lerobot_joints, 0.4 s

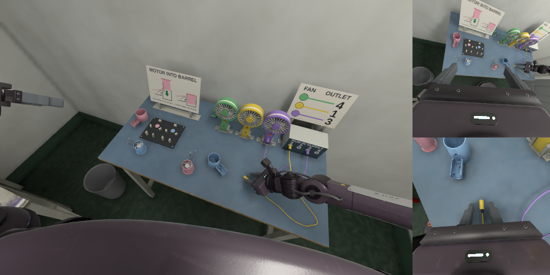R joints 53 59 -104 105 -11 -14 61, 423 -135 36, 37 48 -80, 79 -61 -1, 34. L joints 46 134 -55 117 -28 45 -72, 380 469 435, 56 -39 -73, -22 -92 32, 110. Torso joints 842. Base. Camera 124 12 742, 56 9 -82, 15 -99 0
{"right_j1.pos": 52.8, "right_j2.pos": 58.9, "right_j3.pos": -104.1, "right_j4.pos": 104.8, "right_j5.pos": -10.6, "right_j6.pos": -13.9, "right_j7.pos": 61.0, "right_grip.pos": 31, "left_j1.pos": 46.3, "left_j2.pos": 134.3, "left_j3.pos": -55.3, "left_j4.pos": 117.0, "left_j5.pos": -28.0, "left_j6.pos": 44.9, "left_j7.pos": -72.3, "left_grip.pos": 100, "t1.pos": 841.8, "forward.pos": 0.0, "left.pos": 0.0, "turn_left.pos": 0.0}

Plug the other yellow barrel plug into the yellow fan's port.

{"right_j1.pos": 52.5, "right_j2.pos": 55.5, "right_j3.pos": -106.2, "right_j4.pos": 100.6, "right_j5.pos": -8.1, "right_j6.pos": -13.1, "right_j7.pos": 61.0, "right_grip.pos": 31, "left_j1.pos": 46.3, "left_j2.pos": 134.4, "left_j3.pos": -55.4, "left_j4.pos": 117.1, "left_j5.pos": -28.0, "left_j6.pos": 45.0, "left_j7.pos": -72.3, "left_grip.pos": 100, "t1.pos": 841.5, "forward.pos": 0.2, "left.pos": 0.0, "turn_left.pos": 0.0}
